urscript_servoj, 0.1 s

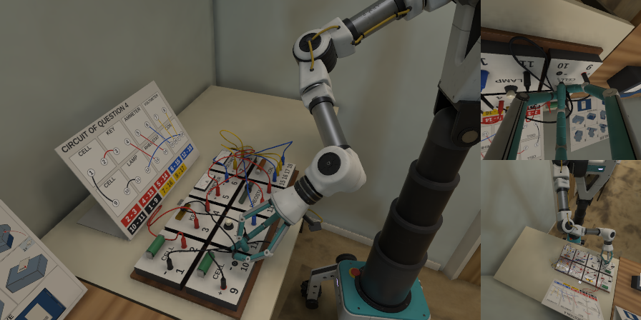R joints 61 -6 -119 88 11 -75 66, 510 269 92, 68 21 -70, 30 79 53, 16, tips 0 2 198, 17 10 198, 18 -10 178. Torso joints 516. Base. Camera 444 753 711, 9 -79 -60, -99 -12 0
servoj([1.0638, -0.0983, -2.0775, 1.5375, 0.1948, -1.3027, 1.1487])
rq_move(232)
set_thumb([0.000, 0.002, 0.198])
set_index([0.017, 0.010, 0.198])
set_middle([0.018, -0.010, 0.178])
set_torso([0.516])
set_base([0.000, 0.000, 0.0000])

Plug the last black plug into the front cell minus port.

servoj([1.0496, -0.0077, -2.0500, 1.5826, 0.1274, -1.1682, 1.2249])
rq_move(254)
set_thumb([0.000, 0.009, 0.195])
set_index([0.002, 0.001, 0.193])
set_middle([0.018, -0.011, 0.178])
